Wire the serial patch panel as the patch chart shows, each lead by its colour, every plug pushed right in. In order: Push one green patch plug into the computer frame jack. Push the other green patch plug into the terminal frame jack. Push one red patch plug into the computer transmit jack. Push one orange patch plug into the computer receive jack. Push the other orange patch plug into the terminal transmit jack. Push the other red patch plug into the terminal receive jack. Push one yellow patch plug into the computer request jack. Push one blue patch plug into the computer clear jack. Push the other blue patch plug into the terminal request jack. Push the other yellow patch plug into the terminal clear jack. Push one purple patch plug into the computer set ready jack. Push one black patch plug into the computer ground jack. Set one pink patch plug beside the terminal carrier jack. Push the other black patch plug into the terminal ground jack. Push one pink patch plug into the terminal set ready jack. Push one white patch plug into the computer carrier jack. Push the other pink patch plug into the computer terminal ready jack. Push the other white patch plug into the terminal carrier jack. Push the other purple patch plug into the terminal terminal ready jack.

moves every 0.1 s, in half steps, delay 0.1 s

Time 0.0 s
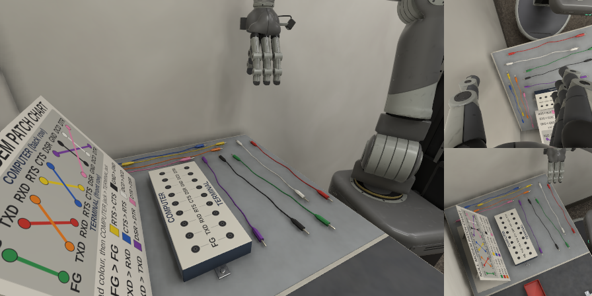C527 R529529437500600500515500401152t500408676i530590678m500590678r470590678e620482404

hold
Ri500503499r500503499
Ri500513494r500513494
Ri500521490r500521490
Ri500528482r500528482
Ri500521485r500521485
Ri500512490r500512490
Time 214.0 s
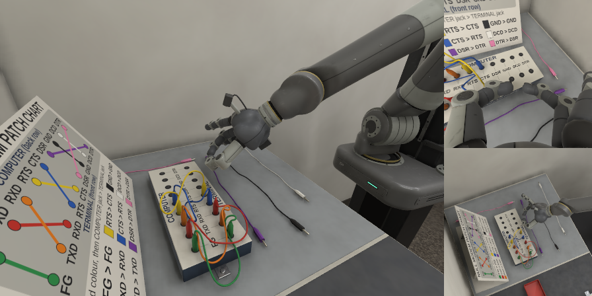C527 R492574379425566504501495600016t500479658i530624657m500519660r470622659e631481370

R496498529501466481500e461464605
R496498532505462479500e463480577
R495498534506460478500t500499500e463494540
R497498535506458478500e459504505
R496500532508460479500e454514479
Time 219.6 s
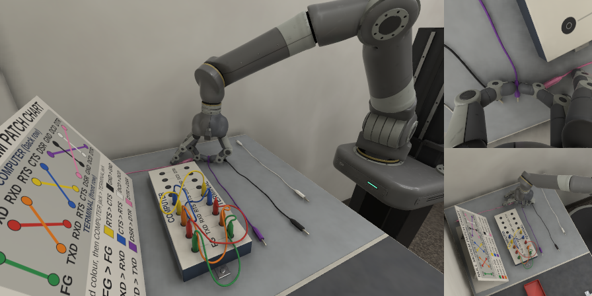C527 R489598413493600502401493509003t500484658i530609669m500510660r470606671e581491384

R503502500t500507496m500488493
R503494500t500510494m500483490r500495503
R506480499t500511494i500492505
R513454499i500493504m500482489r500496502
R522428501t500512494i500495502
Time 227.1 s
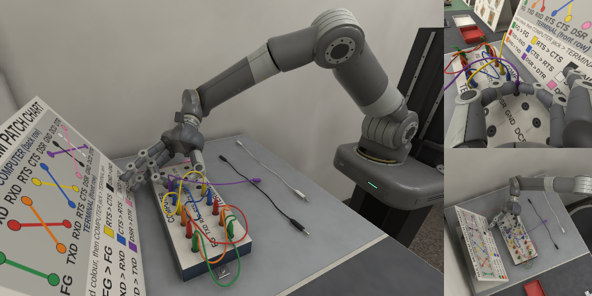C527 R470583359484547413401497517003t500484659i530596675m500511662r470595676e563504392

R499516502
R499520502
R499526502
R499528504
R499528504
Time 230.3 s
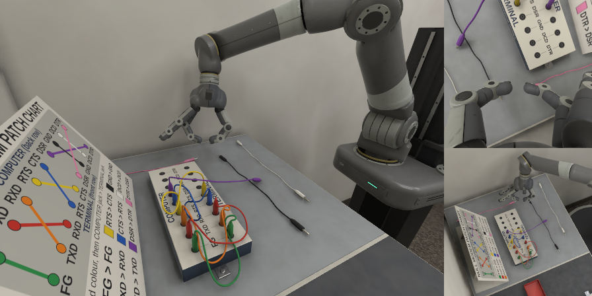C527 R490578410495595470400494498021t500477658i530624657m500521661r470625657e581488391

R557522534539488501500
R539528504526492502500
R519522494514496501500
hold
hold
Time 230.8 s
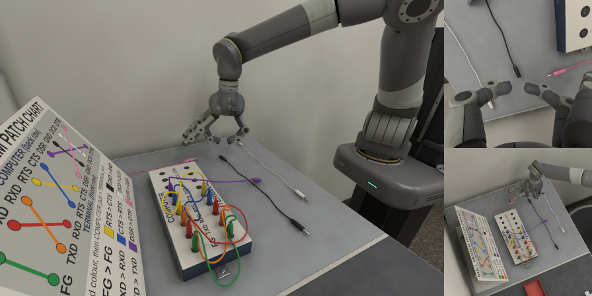C527 R503583419494600499401494488022t500476658i530625657m500521661r470625657e594484383

hold
R500520493501498498500
R502540487501494498500
R501556486500494500500
R501560488
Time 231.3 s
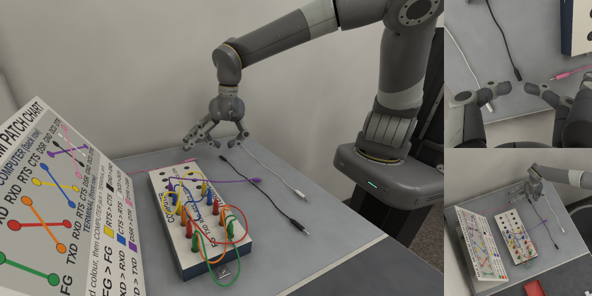C527 R503588417495600500401495485022t500476658i530625657m500521661r470625657e592485382

R502548494500498500500
R502528497
R500512500
hold
hold
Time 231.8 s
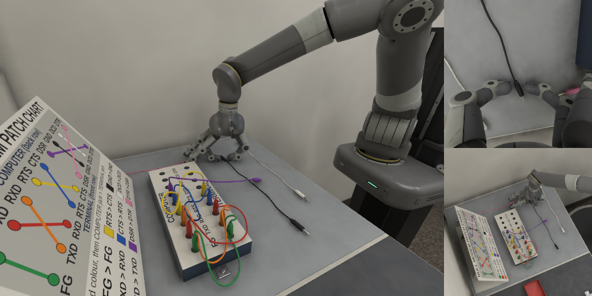C527 R503598416495600500401495484022t500476657i530625657m500521661r470625657e589488380

Rt500505500m500495499
Rm500494499
hold
Rt500504501m500495500
Rm500495500
Rt500503500
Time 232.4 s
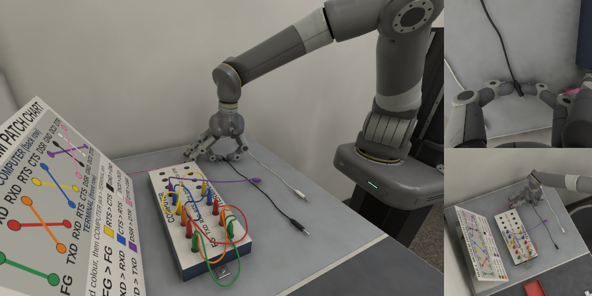C527 R503598416495600500401495484012t500480657i530625657m500516660r470625657e589488380

Rt500504500m500501500
Rt500501499m500498499r500499501
Rt500502498i500497503m500494497r500495504
Rt500501499i500495505m500494497r500494505
Rt500502499i500494505m500495498r500493506
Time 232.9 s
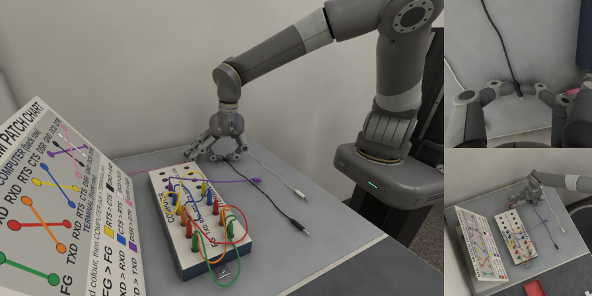C527 R503598416495600500401495483008t500482658i530625657m500514660r470624657e589488380

Ri500495504r500494505
Ri500497502r500494505
Rt500503499r500493505
Ri500502498
hold
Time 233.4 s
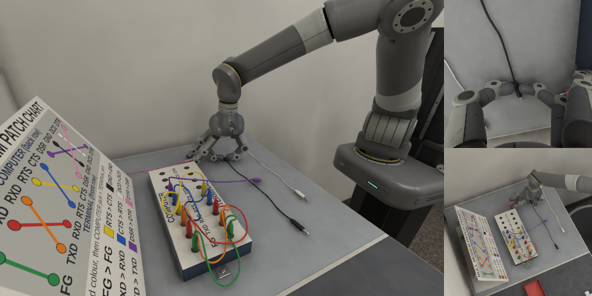C527 R503598416495600500401495483006t500482657i530614666m500512659r470614665e589488380

hold
R501502498500500500500
hold
hold
hold
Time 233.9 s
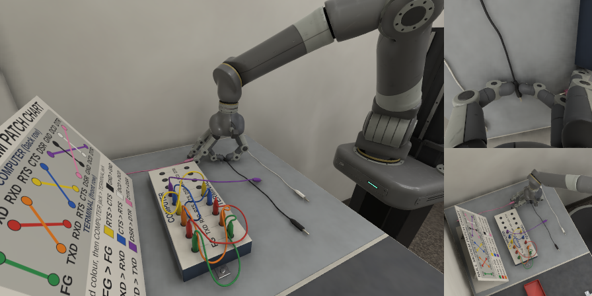C527 R503598416494600500402494484006t500482657i530612667m500512659r470612667e589488380

R510498503i500505496r500501500
R521494508i500506496r500501499
R540484517i500506495m500496499r500502498e534480508
R556470521t500503499e553468516
R569456521500502500500i500502498m500495498r500501499e572456530
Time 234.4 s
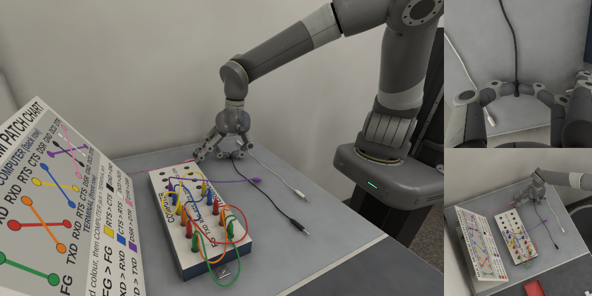C527 R509596418494600500402494483004t500483657i530616664m500510659r470613666e593485382

R575448520500506500500t500504499i500497502m500494498r500499501e585452540
R562452513t500505498i500494504m500493497
R539462504501504498500i500494505m500493496r500497502
R524470500t500506497i500494504m500491495r500497502e540482537
R523470499501502496500t500507497r500497502e536484539
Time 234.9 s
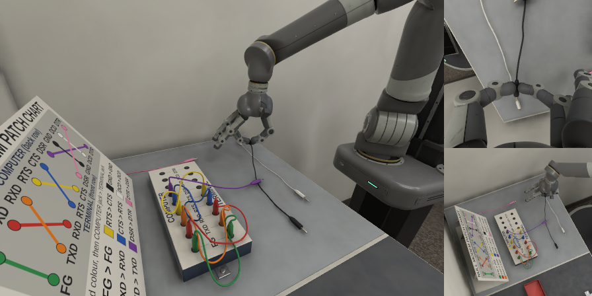C527 R524585422493600500401493487003t500484657i530613666m500510660r470612667e613474392

R523468502500504497500i500499501m500490495r500497502e534488535
R523470499i500497502m500489494r500496502e534492518
R524466495501504498500t500508496m500488493r500496502e530500480
R523454492501504498500i500499500m500487492r500496502e527510443
R522446486500504500500t500509495i500499500m500486492r500497502e529512437
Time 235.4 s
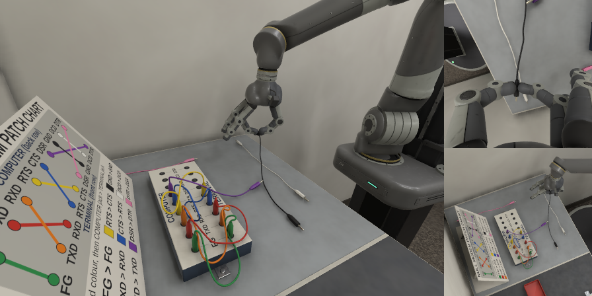C527 R531576422494600500401494490003t500484658i530608670m500510660r470607670e624471397

R523442485500506500500i500497501m500485491r500497502e529512450
R521426478500508497500t500510495i500495503m500484491r500497502
R516406467500510497500t500510494i500494503m500484490r500496502
R511396458501512498500t500511494i500494503m500483490r500496502
R501396454500512497500
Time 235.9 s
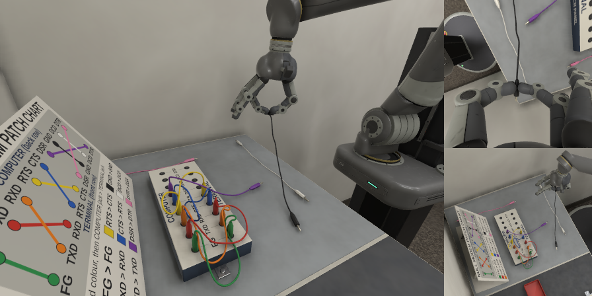C527 R537553415494600501400494498002t500484658i530603672m500510660r470602673e633475381

R492398450500510497500t500512493i500496502m500482488r500496502e502500501
R486398448500510497500i500496502m500481488r500496502e495496511
R481402444498512499500e483494517
R474408441498510499500e475486534
R465422432491508499500i500498501r500498501e467484542
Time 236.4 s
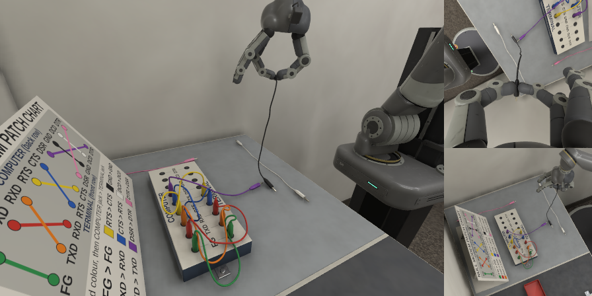C527 R534525400494600502401494509002t500484658i530597675m500510660r470597675e634476380

R458442422482508501500e458490534
R449486421473508503500
R442532423466506505500
R433560439461504506500
R427574454458502507500
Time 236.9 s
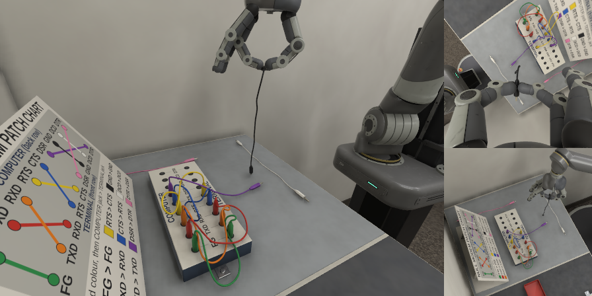C527 R521520379492598481401495516002t500484658i530596676m500510660r470595676e623474385

R424578469457502508500e450512494
R425576477456502510500e444516492
R427574481457502511500e438518494
R426572486457502511500e429524495
R425574487459502509500e418532497
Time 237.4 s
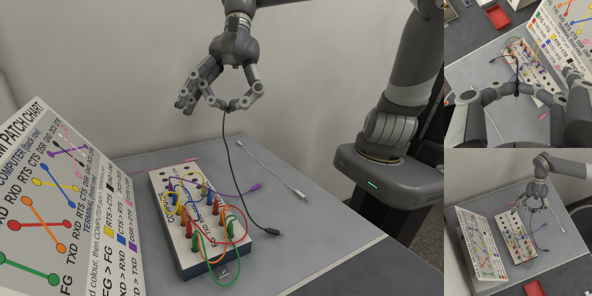C527 R503539370488585448402497518002t500484658i530595676m500510660r470595676e607478383

R421578490459502509500e407542499
R420580491459502509500e397552502
R420584491460502508500e394562507
R420588491465504507500e396572511
R423588491471504506500e406578511
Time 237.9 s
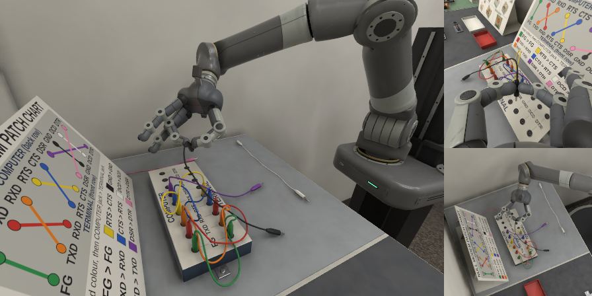C527 R482559366483558420402498519002t500484658i530595676m500510660r470595676e580492383

R434582489478502506500
R455566490
R476546492496504502500
R491522496
hold
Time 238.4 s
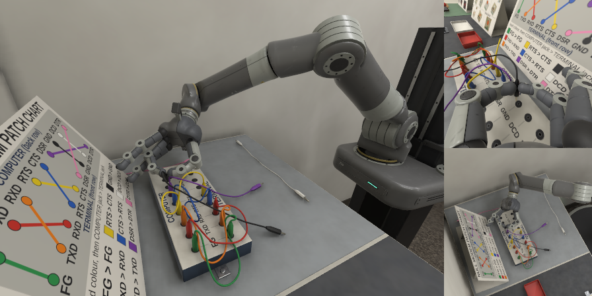C527 R467578362481544412402498520002t500484658i530595676m500510660r470595676e562508385

hold
hold
R495510504504500498500
R492518504508500499500t500510495i500499501m500484490r500499501
R493518502t500509495m500486491
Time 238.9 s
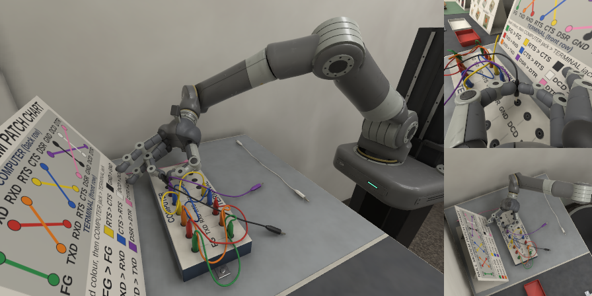C527 R466580362481546413402498521002t500484658i530595676m500510660r470595676e562509384

R498510499t500508496m500487492
R499506502t500507496i500499500
R500506503m500488493
R501504506
R501502508m500489493
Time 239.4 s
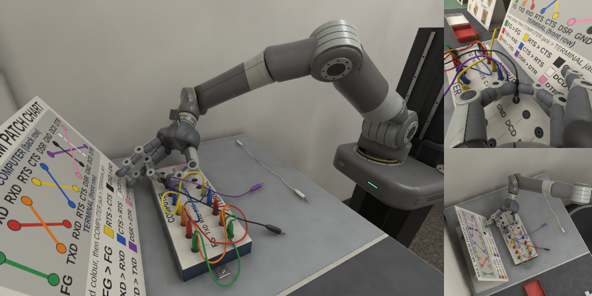C527 R465582363480547414402497521002t500484658i530594677m500510661r470595677e561510384

R501502508t500506496
R501502508
R501500508
R500500510
R500500510m500489494
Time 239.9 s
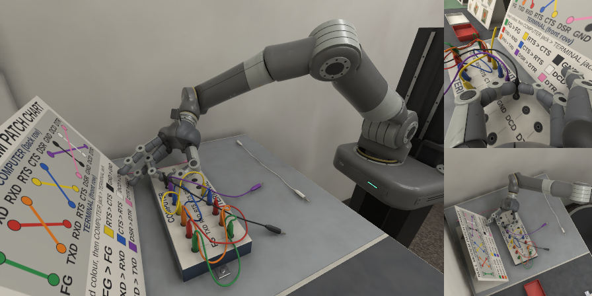C527 R465583365480547414402497521003t500484658i530594676m500510661r470595677e561510385

R502500511
R502502511
R500502510
hold
hold
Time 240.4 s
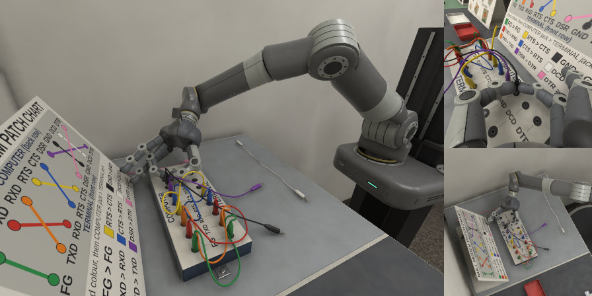C527 R466583367480547414402497521004t500483658i530594676m500510661r470594677e560510386

R499502502
hold
hold
hold
Rt500513493i500505498m500481487r500505497
Rt500520487i500506497m500471477
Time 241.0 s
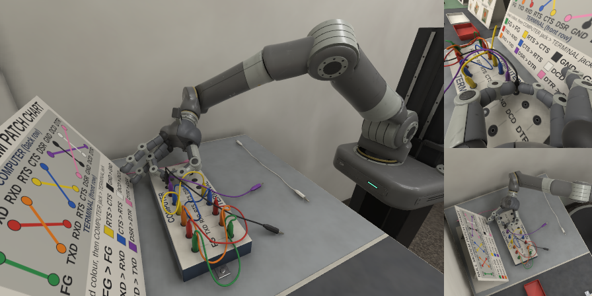C527 R466583367480547414402497521004t500483658i530594676m500511661r470594677e560510387

Rt500523484i500503498m500466471r500503498
Rt500524484i500499500m500465471r500499500
R499502502r500497501
R499504502t500524483i500498502e498506493
R500508500i500498501r500498501
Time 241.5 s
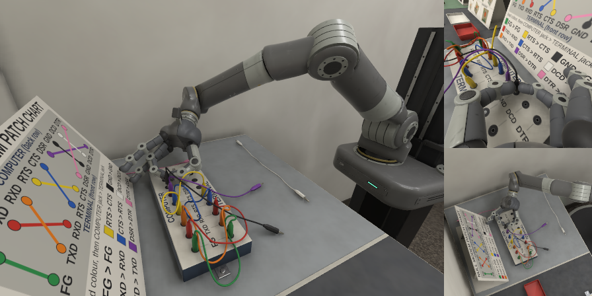C527 R466583367480547414402497521003t500483659i530597675m500510661r470597675e560510387

R498510499
R499514502
R499518502
R500516500
R500520500
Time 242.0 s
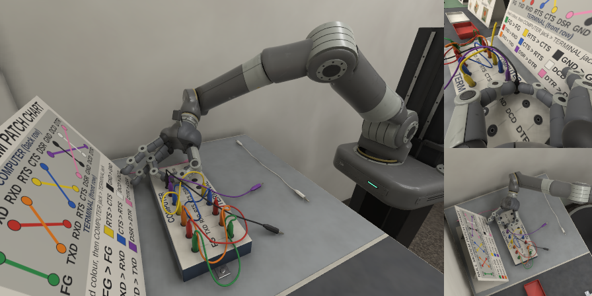C527 R466584367480547414402497521003t500483659i530595676m500510661r470595676e560511386

R499524502
R497528500
R497528500
R497522500
R498522499
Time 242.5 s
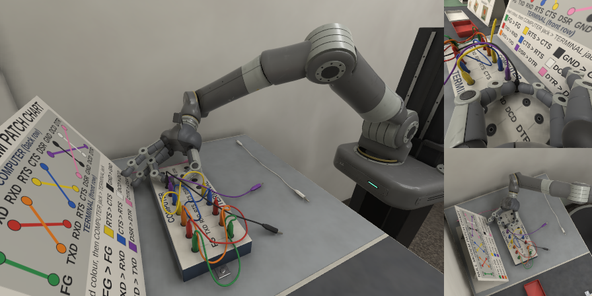C527 R466586367480547414402497521004t500483659i530595676m500510661r470595676e559512386

R501522498
hold
hold
R498522499
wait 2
R498518499t500513492m500480487
R498514499t500499500m500499500
R498510499t500498500m500501500
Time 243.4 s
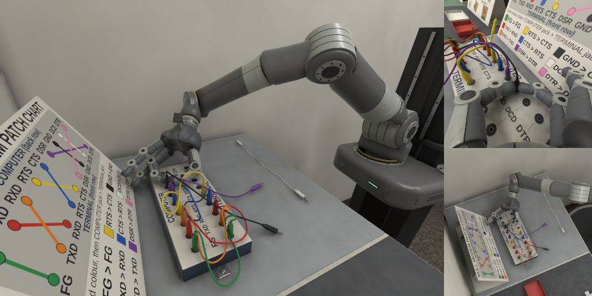C527 R466586367480547414402497521004t500483659i530595676m500510661r470595676e559512386

R500506497t500497500m500503500
R501504498t500496500m500505500
R500502500t500494500i500508496m500509500r500506497
R501492506t500496499i500519490m500507499r500515493
R505480514t500500499i500520489m500504499r500518490
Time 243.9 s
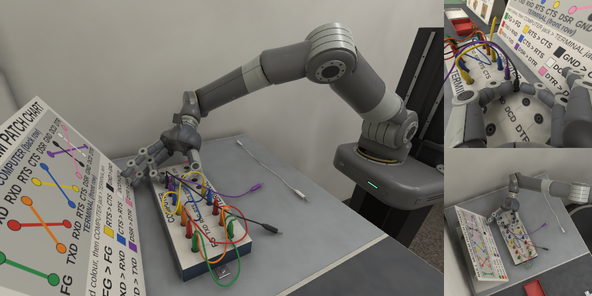C527 R466586367480548415402496521012t500479659i530596675m500515661r470596675e559512386

R506466532507502498500i500519488r500523484
R507460547518506496500t500501500i500512490m500501500r500514489e520474500
R506468556530508492500i500509493r500511491e526476484
R505480561541510491500t500498500m500503500e528482476
R504488560545512489500i500505496m500502500e525488469
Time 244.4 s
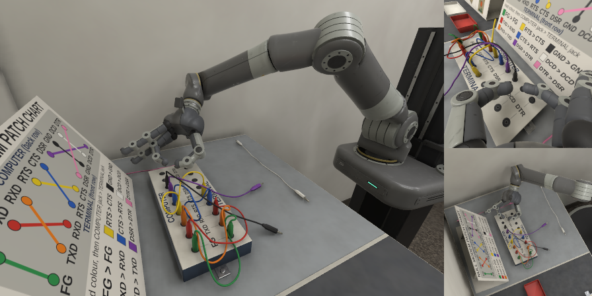C527 R467579378479560423403497524017t500478658i530620661m500519660r470621659e564506386

R505494558548512488500t500497500i500505496m500503500e520498465
R503498554548512488500i500503497r500501499e513508462
R503500554547514487500t500497500m500503500
R502502556546512484500
R502504556547512483500t500497500i500503497m500502500
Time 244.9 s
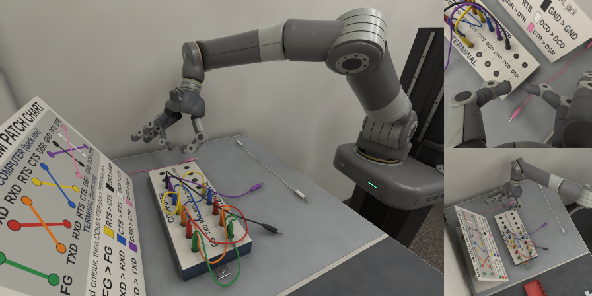C527 R468578395480589458406495535023t500476658i530623659m500522660r470624657e568506377

R502508558547512483500i500504496
R503514557543512482500m500502500
R501524543533510485500e477548481
R500528527524506490500
R500520510514502495500
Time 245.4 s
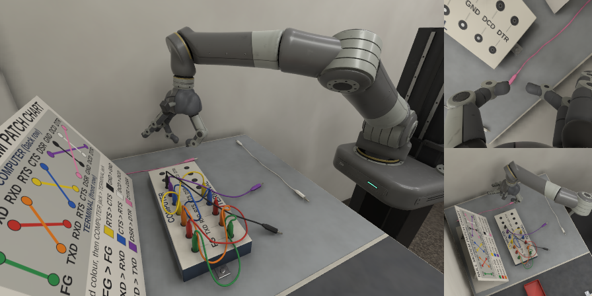C527 R469581411493600498410495543029t500473658i530622660m500525661r470624657e564516371

hold
hold
hold
hold
hold
R506516499500510500500t500502500i500502498m500497499r500500501
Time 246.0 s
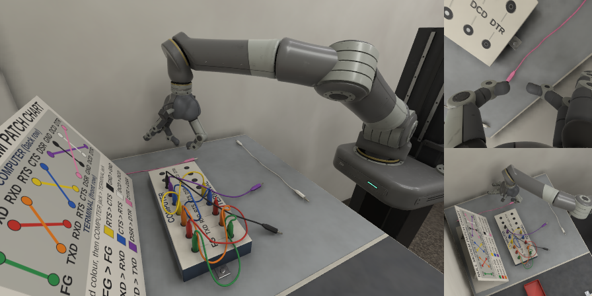C527 R469583413495600504410494544029t500473658i530622660m500526661r470624657e563519370

R510536500500518500500t500504499i500500499m500494498r500496504
R511554498500518500500t500501500i500503497m500498499r500500501
R510560500500516500500t500503499i500502498m500496498r500497502
R507550500500510500500t500499500i500506495m500499500r500501499
R503530500t500502499i500503497m500496499r500499501e495520489
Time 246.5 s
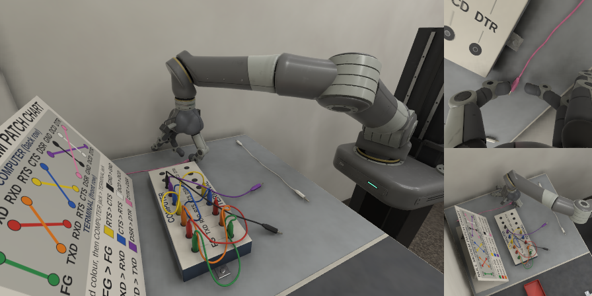C527 R472596412496600504417494556022t500475657i530619662m500521659r470622660e563524365

R502512501t500500501i500505495m500501501r500505496
R500504500i500504496
Rt500500501i500503497
Rt500503501i500505495m500497501
Rt500505501
Rm500496500
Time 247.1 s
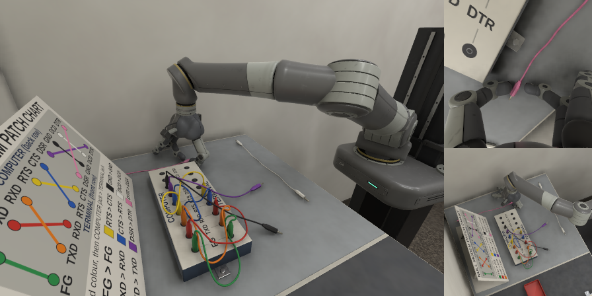C527 R472598412496600504418494556022t500476657i530620661m500521659r470623659e563526364

Rt500504500m500495500
Rt500504500m500495500
Rm500495500
Rt500503500m500495500
Rt500499500m500499500
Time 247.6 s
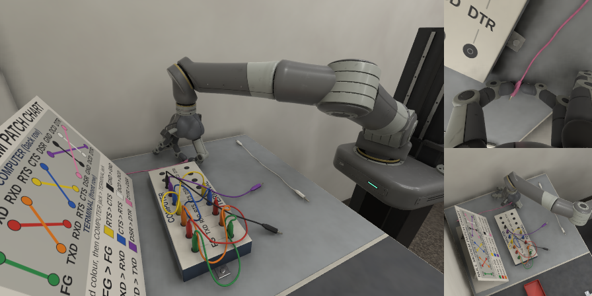C527 R472598412496600504418494556011t500481658i530619662m500515660r470623659e563526364

Rt500501499i500504496m500497498r500501499
Rt500502498i500502499m500496497r500498501
Rt500503499i500500499m500495498r500496503
Ri500499500r500497503
Ri500497503r500499500
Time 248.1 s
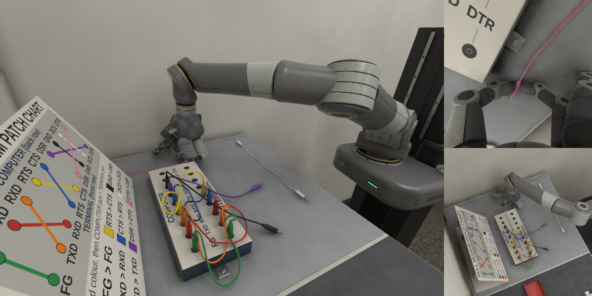C527 R472598412496600504418494556008t500482657i530619662m500513659r470618663e563526364

Ri500494505r500501499
Rt500503499i500493505m500496498
Ri500496503r500495503
Ri500498501r500495503
Ri500498501r500495503
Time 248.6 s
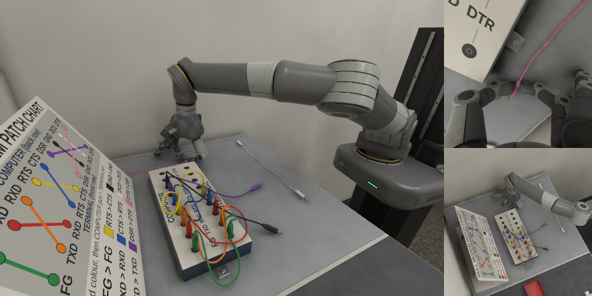C527 R472598412496600504418494556007t500482657i530612667m500512660r470616664e563526364

hold
hold
Re502488507
Re505470516
Re507458525
Re508454530
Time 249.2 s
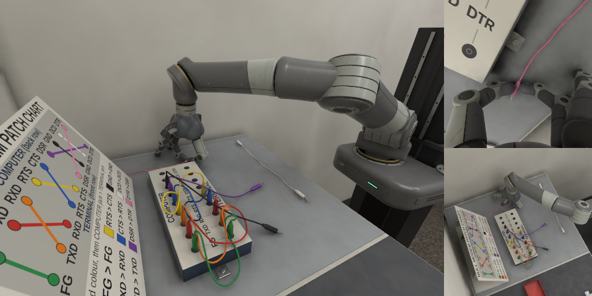C527 R472598412496600504418494556007t500482657i530611667m500512660r470611667e563523366

Re509456531
Re508460533
Re505464534
Re506464536
Re505466538
